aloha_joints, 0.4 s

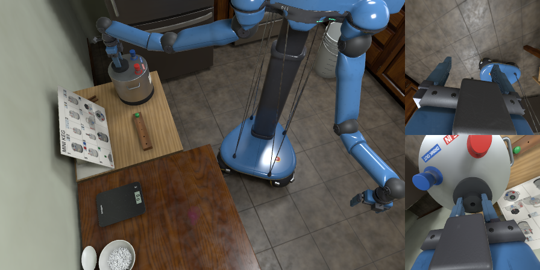R joints 84 62 45 0 -107 168, 150 -865 260, 0 0 -100, 95 31 0, 42. L joints 30 27 79 0 -106 -30, 526 472 84, 0 0 -100, 0 -100 0, 94. Torso joints 656. Base. Camera 1053 -87 1250, -50 -17 -85, -29 96 -3
[0.521, 0.476, 1.378, 0.000, -1.855, -0.521, 1.00, 1.465, 1.087, 0.787, 0.003, -1.873, 2.935, 0.44, 0.656, 0.000, 0.000, 0.000]

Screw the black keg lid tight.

[0.521, 0.477, 1.377, 0.000, -1.854, -0.521, 1.00, 1.466, 1.086, 0.789, 0.002, -1.873, 2.929, 0.58, 0.656, 0.000, 0.000, 0.000]
